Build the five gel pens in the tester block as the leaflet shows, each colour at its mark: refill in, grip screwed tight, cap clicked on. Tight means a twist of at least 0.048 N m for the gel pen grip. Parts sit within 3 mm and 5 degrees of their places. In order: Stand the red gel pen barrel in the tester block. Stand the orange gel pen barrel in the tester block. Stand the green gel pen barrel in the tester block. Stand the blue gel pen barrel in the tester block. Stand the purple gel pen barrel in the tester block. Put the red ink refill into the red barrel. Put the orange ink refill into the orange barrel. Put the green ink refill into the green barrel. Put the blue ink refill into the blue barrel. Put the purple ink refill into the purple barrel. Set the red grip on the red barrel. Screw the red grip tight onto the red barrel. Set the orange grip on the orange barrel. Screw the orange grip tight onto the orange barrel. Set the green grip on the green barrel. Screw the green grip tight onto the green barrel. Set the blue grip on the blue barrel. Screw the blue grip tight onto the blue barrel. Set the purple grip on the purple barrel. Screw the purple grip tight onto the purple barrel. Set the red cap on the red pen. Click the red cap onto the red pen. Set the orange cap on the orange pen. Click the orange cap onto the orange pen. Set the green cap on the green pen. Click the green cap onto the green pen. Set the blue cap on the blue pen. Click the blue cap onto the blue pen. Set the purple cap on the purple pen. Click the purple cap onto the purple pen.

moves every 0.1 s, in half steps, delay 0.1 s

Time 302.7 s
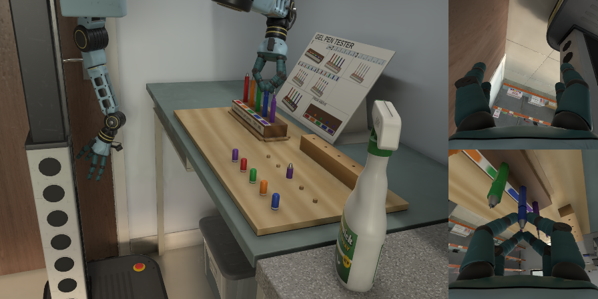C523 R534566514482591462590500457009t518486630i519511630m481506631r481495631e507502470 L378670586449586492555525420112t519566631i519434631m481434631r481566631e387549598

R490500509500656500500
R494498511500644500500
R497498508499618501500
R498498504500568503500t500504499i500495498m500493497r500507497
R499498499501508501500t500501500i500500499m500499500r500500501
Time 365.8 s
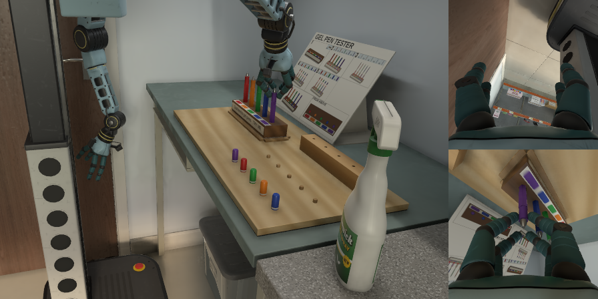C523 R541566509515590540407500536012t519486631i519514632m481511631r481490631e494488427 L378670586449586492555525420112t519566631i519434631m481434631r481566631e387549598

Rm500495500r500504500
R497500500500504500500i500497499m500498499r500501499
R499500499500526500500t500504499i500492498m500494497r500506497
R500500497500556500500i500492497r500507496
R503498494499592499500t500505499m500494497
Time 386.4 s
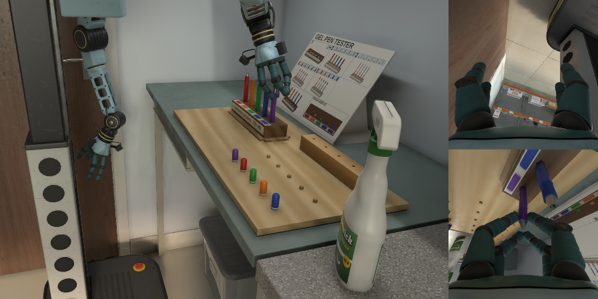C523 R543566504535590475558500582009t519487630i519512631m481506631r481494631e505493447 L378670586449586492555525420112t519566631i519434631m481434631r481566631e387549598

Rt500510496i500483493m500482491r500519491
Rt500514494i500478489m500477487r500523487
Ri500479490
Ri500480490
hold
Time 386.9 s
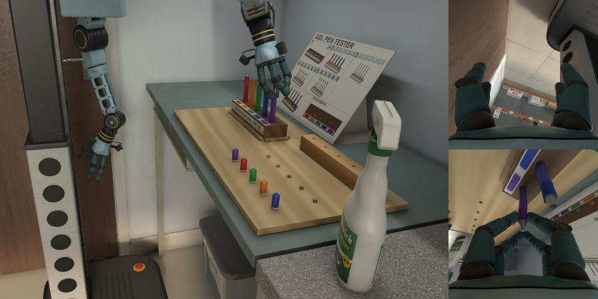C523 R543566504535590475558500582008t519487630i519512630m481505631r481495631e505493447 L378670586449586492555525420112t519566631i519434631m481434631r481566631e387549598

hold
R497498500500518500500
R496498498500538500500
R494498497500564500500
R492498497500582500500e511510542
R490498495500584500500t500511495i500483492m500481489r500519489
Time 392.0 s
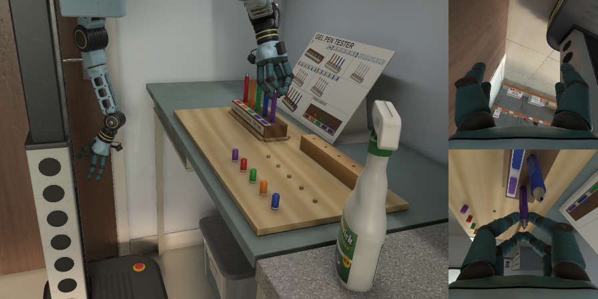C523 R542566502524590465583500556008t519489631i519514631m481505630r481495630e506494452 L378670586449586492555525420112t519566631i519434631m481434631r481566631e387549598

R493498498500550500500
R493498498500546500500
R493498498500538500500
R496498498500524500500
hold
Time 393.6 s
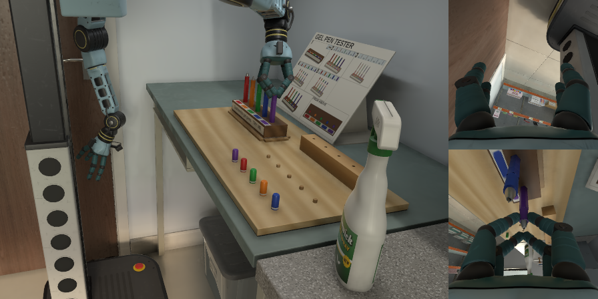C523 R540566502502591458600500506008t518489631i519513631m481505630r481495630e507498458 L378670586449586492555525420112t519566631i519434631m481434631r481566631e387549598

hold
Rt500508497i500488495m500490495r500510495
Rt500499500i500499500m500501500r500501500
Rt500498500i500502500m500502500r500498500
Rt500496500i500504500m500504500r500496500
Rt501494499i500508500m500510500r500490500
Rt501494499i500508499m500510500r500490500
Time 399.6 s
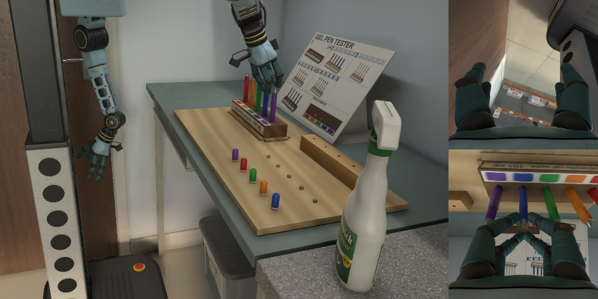C523 R539566519540591515464500593008t519489630i519513631m481507630r481496631e501494439 L378670586449586492555525420112t519566631i519434631m481434631r481566631e388549598

R500500497500524500500
R499500496500548500500
R500500494500568500500
R499498496500574500500e519510545
R497498494500568500500
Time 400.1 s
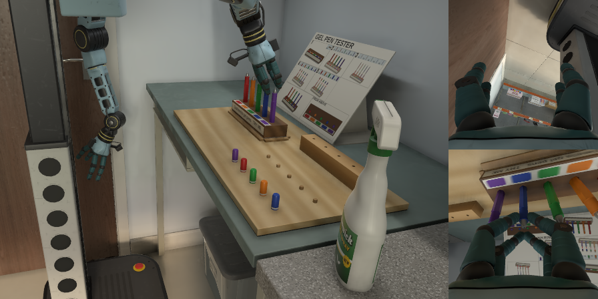C523 R539566517542591505489500599008t519489630i519513630m481507630r481496631e502495442 L378670586449586492555525420112t519566631i519434631m481434631r481566631e388549598

R497498494499558499500
R499498496499538499500
hold
hold
R501498499501504499500
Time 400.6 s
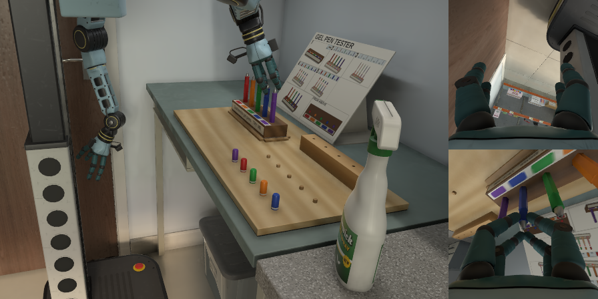C523 R539566517541591491520500598007t519489630i519512630m481507630r481496631e504497448 L377670586449586492555525420112t519566631i519434631m481434631r481566631e387549598

hold
hold
R500498500500500500500
Rt500507497i500490496m500489495r500511494
Rt500499500i500501500m500501500r500501500
Rt500498500i500502500m500502500r500498500
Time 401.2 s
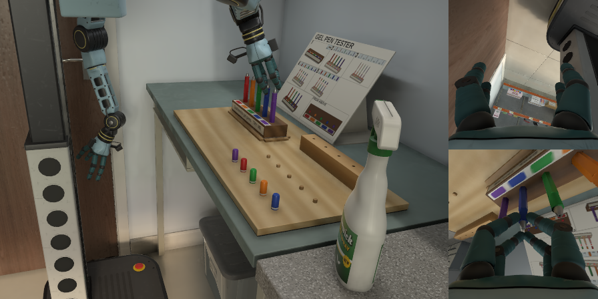C523 R539566517541591491521500598008t519488630i519512630m481507630r481496631e505497448 L378670586449586492555525420112t519566631i519434631m481434631r481566631e387549598

Rt500496500i500504500m500504500r500496500
Rt500494500i500506500m500508500r500488500
Rt500494500i500507500m500508500
Rt500498500i500503500r500491500
Ri500500501
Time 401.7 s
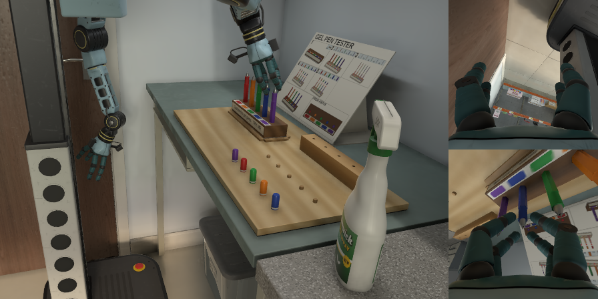C523 R539566517541591491521500598022t519481631i519519630m481515631r481485631e505497448 L378670586449586492555525420112t519566631i519434631m481434631r481566631e387549598

hold
Rm500501500
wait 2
R499470499t500498501i500502500m500503500r500498500
R496444493
R488436457501500504500m500502500r500498500
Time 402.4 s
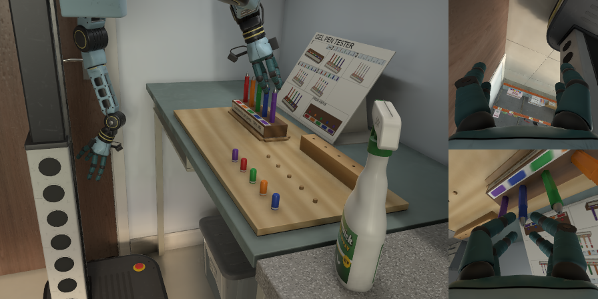C523 R539564517541591491521500598022t519481631i519519631m481519631r481482631e505497448 L378670586449586492555525420112t519566631i519434631m481434631r481566631e387549598

R477450415502500511500
R468482370503500516500
R460514339503498519500e412478364
R455542325503498519500
R452558322503500521500
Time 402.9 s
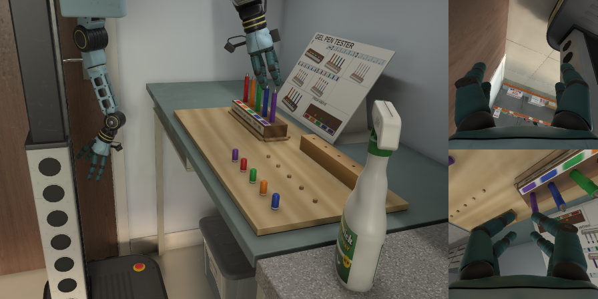C523 R534558496534594493520500598024t519480631i519520631m481520631r481480631e496492431 L378670586449586492555525420112t519566631i519434631m481434631r481566631e387549598

R452568325503500521500
R452574328503500521500
R456580332503500519500
R457584342503500519500
R467580374502500514500
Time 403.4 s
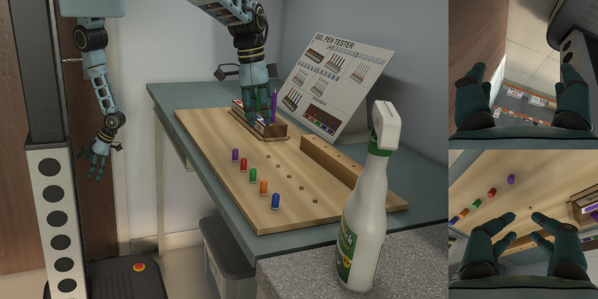C523 R525573461520598496520500598024t519480631i519520631m481520631r481480631e472489410 L378670586449586492555525420112t519566631i519434631m481434631r481566631e387549598

R476572414502500511500
R487548453
hold
R496508496499500501500
hold
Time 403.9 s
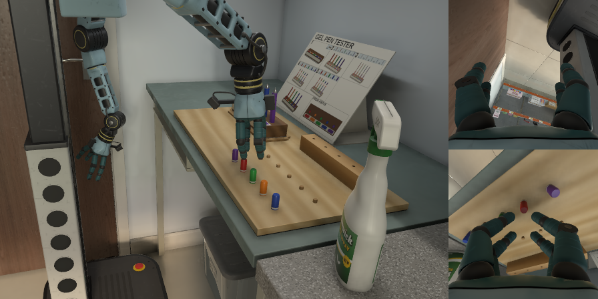C523 R522585446514599498520499598024t519480631i519520631m481520631r481480631e466487406 L378670586449586492555525420112t519566631i519434631m481434631r481566631e387549598

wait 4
R500498503
hold
R500498503
hold
hold
R498516504
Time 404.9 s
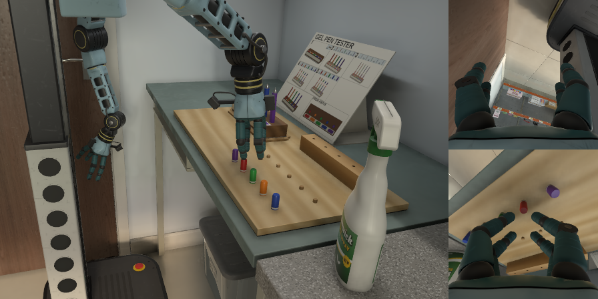C523 R522585446514599497519500598024t519480631i519520631m481520631r481480631e466488407 L378670586449586492555525420112t519566631i519434631m481434631r481566631e387549598

R497530506
R496540504
R497540503
R497528503
hold
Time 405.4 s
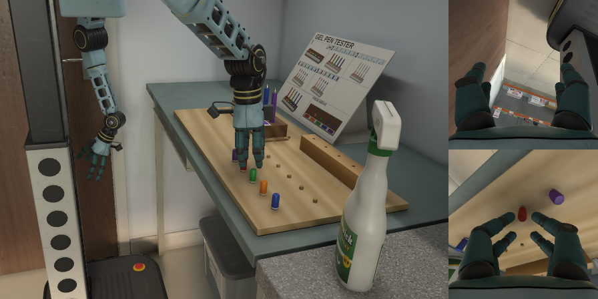C523 R522591447514599497519500598024t519480631i519520631m481520631r481480631e469489408 L378670586449586492555525420112t519566631i519434631m481434631r481566631e387549598

hold
Rt500506500i500494500m500495500r500505500
hold
Rt500506500r500505500
Rt500506500i500494500m500495500r500505500
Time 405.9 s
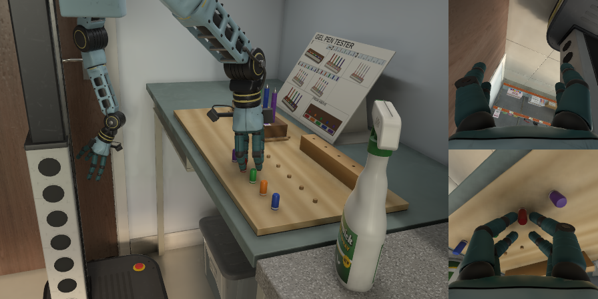C523 R522592447514599497519500598015t519485632i519516631m481516631r481484631e470490408 L378670586449586492555525420112t519566631i519434631m481434631r481566631e387549598

Rt500506500i500494500m500495500r500505500
Rt500501499i500499500r500505500
Rm500495500r500505500
Rm500495500r500505500
Rr500505500
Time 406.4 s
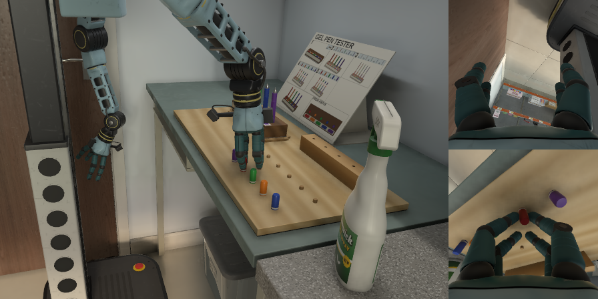C523 R522592447514599497519500598012t519487631i519515632m481510631r481491631e470490408 L378670586449586492555525420112t519566631i519434631m481434631r481566631e387549598

Rm500495500r500505500
Rt500502499i500495498m500498499r500503498
Rt500505498i500490496m500493497r500507496
Rt500508497i500485494m500489494r500511494
Rt500509497m500489494r500512494
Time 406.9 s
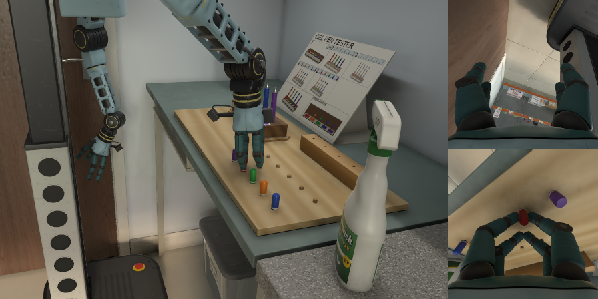C523 R522592447514599497519500598010t519487631i519513631m481507631r481494631e470490408 L378670586449586492555525420112t519566631i519434631m481434631r481566631e387549598

hold
hold
R497488500
R498472507500496500500
R500446535500480500500
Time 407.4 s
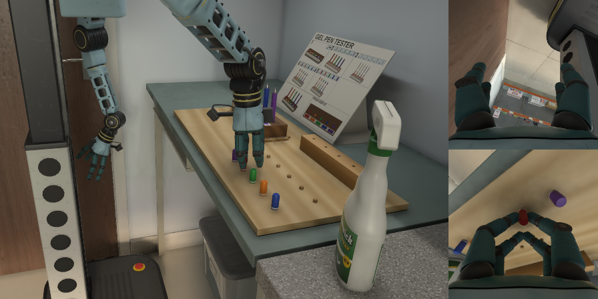C523 R522592447514599497519500598009t519488631i519513631m481506630r481495630e470490408 L378670586449586492555525420112t519566631i519434631m481434631r481566631e387549598

R502424574500462503500
R504412621500444503500
R506414653498432504500
R508420676500424503500e588512553
R508428684500422503500e604510570
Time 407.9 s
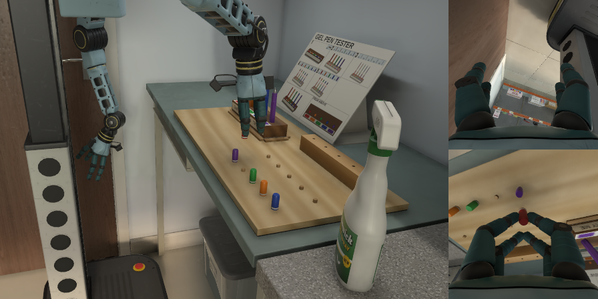C523 R522577467512599501488500599009t519488631i519513631m481506630r481495630e472490410 L377670586449586492555525420112t519566631i519434631m481434631r481566631e387549598

R507432690501422501500
R507436690500422500500
R506440691501422499500
R504444693503422497500
R504446696504432496500e585496647
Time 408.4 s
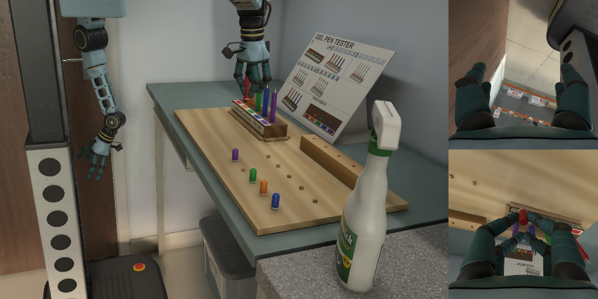C523 R525564505509599507437500578009t519488631i519513631m481506630r481495630e494492428 L378670586449586492555525420112t519566631i519434631m481434631r481566631e387549598

R504450696504444496500e571492659
R504456696503464497500e555492668
R503464688e537496672
R502482657e518502648
R501500618503498497500
